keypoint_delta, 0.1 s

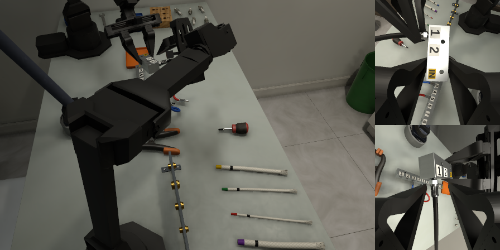R -62 427 585, -67 59 44, -28 -76 59, 35. L -114 438 607, 33 71 -62, -88 -1 -48, 30. Camera 672, 0 76 65, 100 0 0

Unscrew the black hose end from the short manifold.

R488478521532533448520557466 L500500500504500502496500498
